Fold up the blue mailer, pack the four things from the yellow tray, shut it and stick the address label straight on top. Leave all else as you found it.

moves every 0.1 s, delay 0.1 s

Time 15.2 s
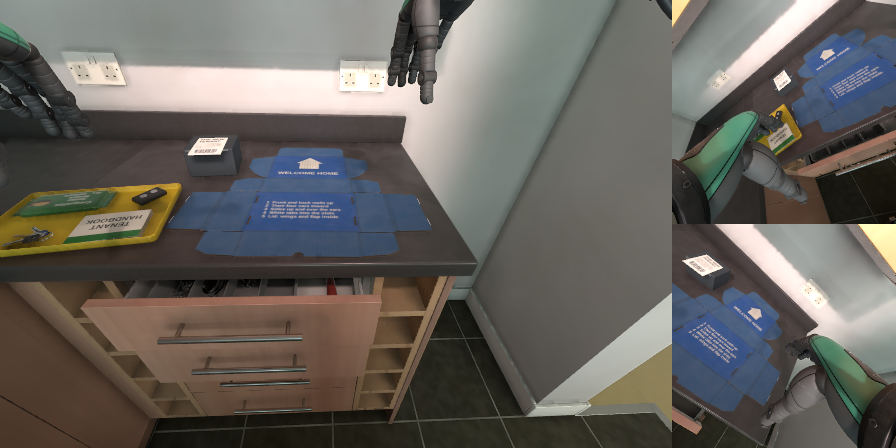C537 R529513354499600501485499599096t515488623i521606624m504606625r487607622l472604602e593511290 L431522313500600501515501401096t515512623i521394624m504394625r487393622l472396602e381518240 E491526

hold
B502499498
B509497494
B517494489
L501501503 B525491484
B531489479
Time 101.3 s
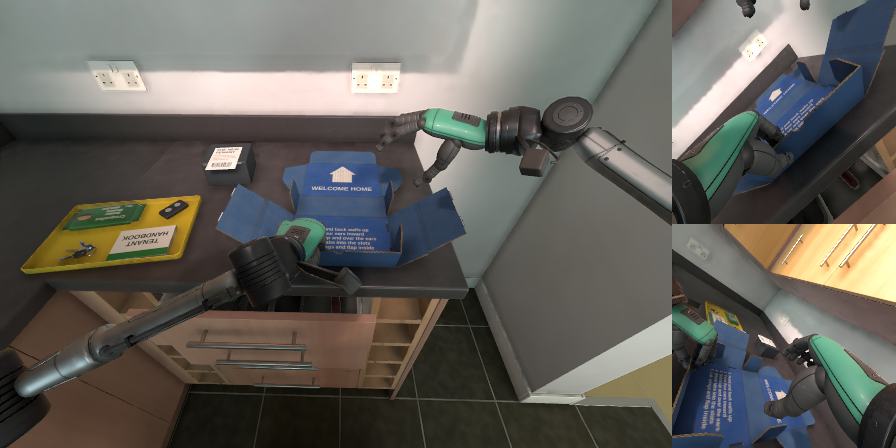C544 R533560357449582526427442537078t516501625i521594626m504594625r487595622l473593608e615554266 L491599335504596529476529407000t515460624i521447626m505449625r488452622l472450609e406581267 E502540

hold
hold
R501502504501498497500t500505500i500496500m500495500r500495500l500493501 L501500500t500484494i499514494m500502500r500502499
R503505510502497494500t500511500i500490500m500489500r500490500l500488501 L501499500t500499500i500501500m500501500r500501500
R504508518503495490500t500511500i500489500m500488500r500489500l499489500 L500499500t500501500i500499500m500499500r500499500l500499500
R506511523504493486500t500511500i500490500m500488500r500489500l499493499 Lt499501500i499498500m500498500r500498500l500498500
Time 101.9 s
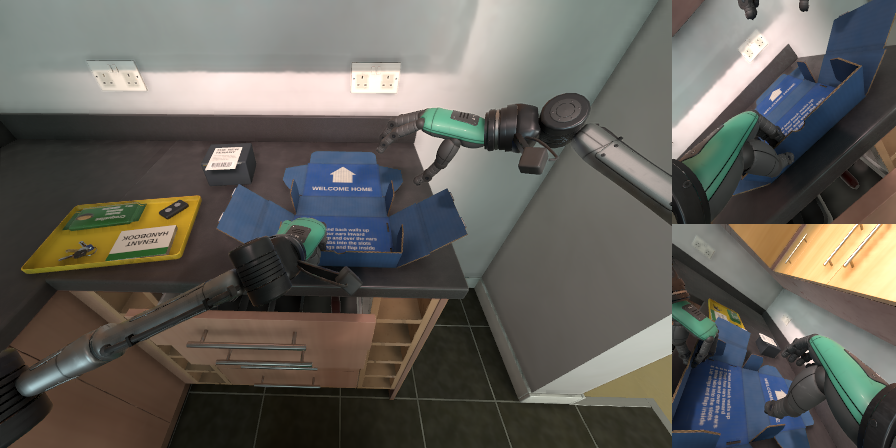C544 R534561358451583526424445535070t515504625i521589626m504589626r487589622l473585610e614554268 L492599335503596529476529407000t516461624i522446626m505449625r488452622l472450609e407581267 E502540

R506513526505491484500t500510500i500489500m500493500r500490500l500499499 Lt499501499i499498499m500497499r500497500l500497500
R506513526505491484500t500508500i500496500m500495500r500495500l500498500 L500498500t499502499i500498499m500497499r500497500l500496500
R506513526506491484500t500503500i500495500m500496500r500496500 L500490498t499508499i500491499m500491500r500489500l500487500
R506512526506491483500t500499500m500499500 L499480495t500513500i500487500m500486501r500485500l500483500
R506513526506491483500t500507499i500493499m500497499 L499467492500502501500t500517501i500484500m500482501r500482500l500480500
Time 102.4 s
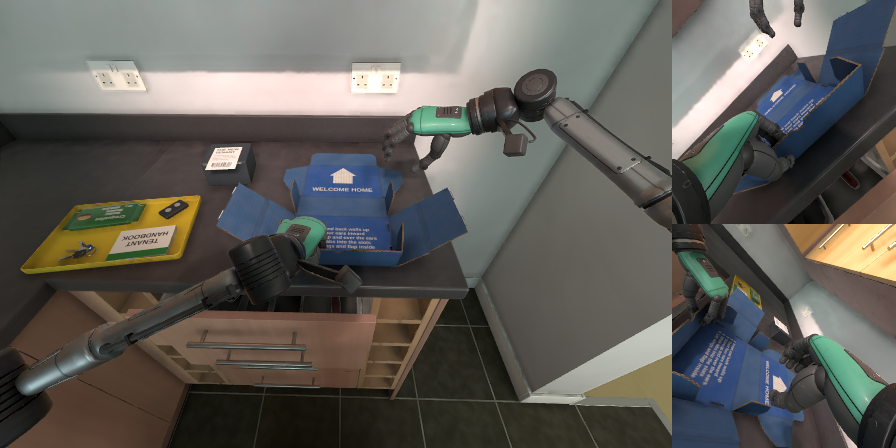C544 R537568371470591527408464519043t515518625i521577626m504576626r487577622l472577609e603551280 L492598335503596529475529407008t515465624i521442625m505443624r488447622l472444609e407581268 E502540

R506514525505491484500t500502500i500499500m500499500 L500460491499504501500t500518500i500484500m500482500r500484500l500484501e499488515
R503517522505492485500 L502469497498510503500t500518500i500483500m500483500r500483500l500482500
R499519518505493486500 L504486504497515504500t500518500i500483500m499483500r500480500l501483498
R495521512505494488500 L505496509497519504500t500518500i500483500m499483500r500482501l501484496
R493522507504495490500 L505497509497519504500t500516500i500483500m500482500r500483499l500486495
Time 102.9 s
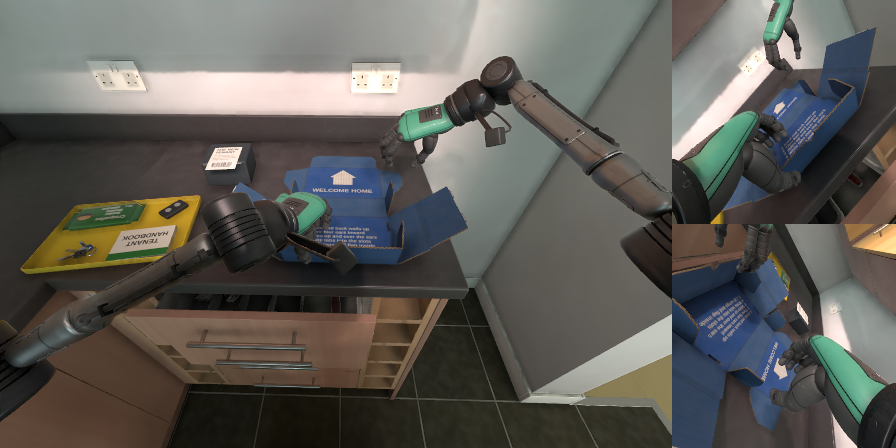C544 R540576383491594532401490502039t515520625i521574626m504574625r487575622l472577609e590546291 L492584333503597526463525411063t515493624i521414625m504415625r488418622l472413609e406576273 E502540

R493520505503496492500e490499505 L505497509497519504500t500517497i500484498m500483499r500484498l500490495
R493517503502497494500 L506497509497519504500t500517493i500485494m500483495r500480495l499486491
R497510502 L506497509497519503500t500516492i500485492m500483492r500483494l499484488
R498504500500499499500 L506497509497519503500t499517490i500482488m500483489r500486492l498481485
L506497508497519504500t497516488i500481485m500486489r500482487l497483483
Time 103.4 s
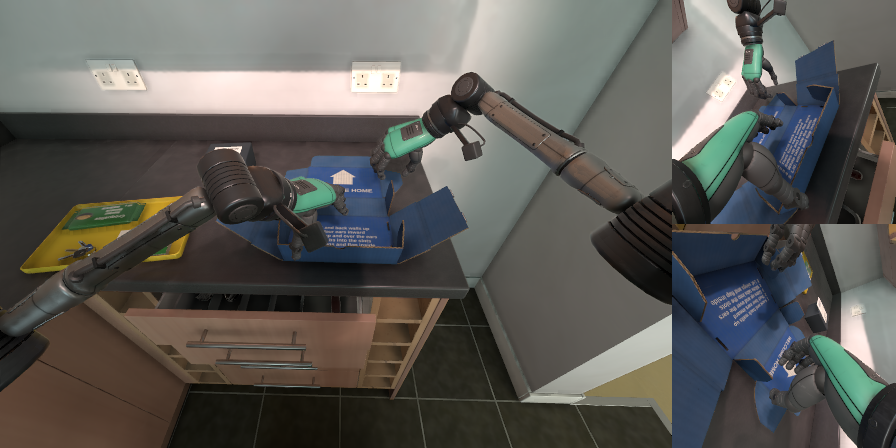C544 R537585385501593536400503495039t515520625i521574626m504574625r487575622l472577609e585545293 L495583337504598519434517427096t515520619i521390622m504387621r488388618l472392600e405570278 E502540

L506497508497518504500t500511491i500487489m500489491
L506497509497518504500i500493493r500491493
L506497509497519504500t502501498
L506497509497519504500
L506498509497519504500t500500499
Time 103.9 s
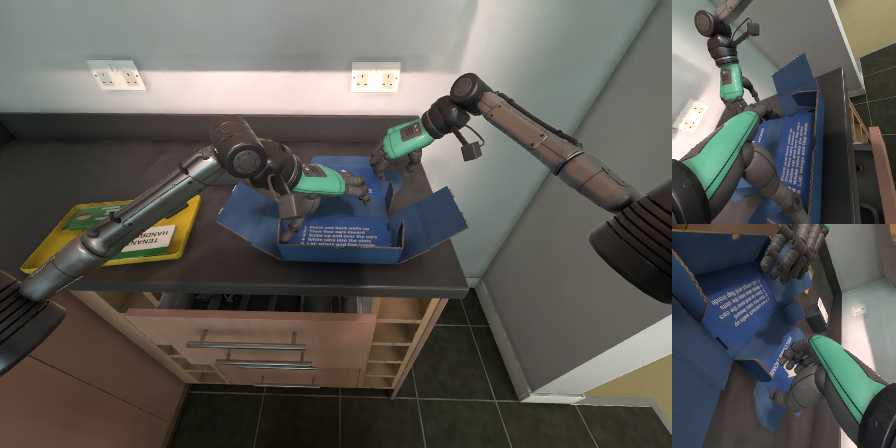C544 R537585385501593536400503495039t515520625i521574626m504574625r487575622l472577609e584545294 L498581341502599513413508452096t515536607i521371607m504370609r488369605l470377586e409566284 E502540

L506498509497518504500
L506497508497518504500
L507497508497519504500
L506500508497519504500
L505514507498515503500
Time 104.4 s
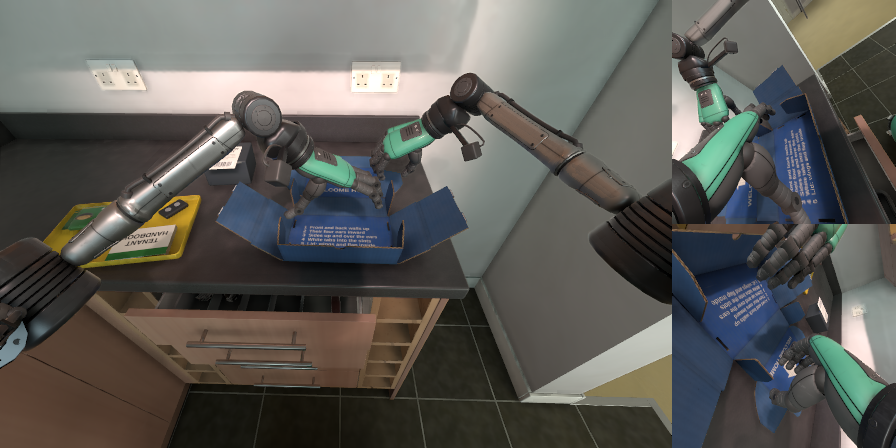C544 R537585385501593536400503495039t515520625i521574626m504574625r487575622l472577609e584545294 L501580345498600507401499483096t515536606i521370607m504370608r488369605l470377586e418562292 E502540

L503530505499511502500
L502545502499506501500
L500551500
L500549498
L500541499e498512492
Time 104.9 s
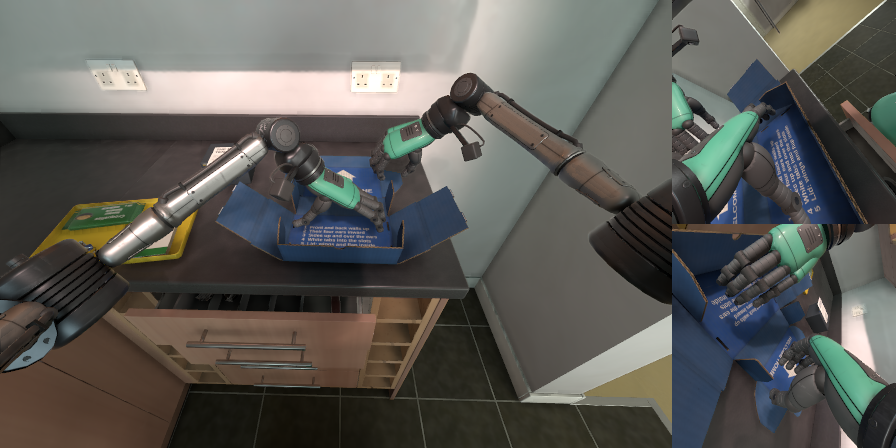C544 R537585385501593536400503495039t515520625i521574626m504574625r487575622l472577609e584545293 L503596348496600504400495501096t515536606i521370607m504370608r488369605l470377586e423566292 E502540

L500529499
L500519499
L500512499
L499511500
hold
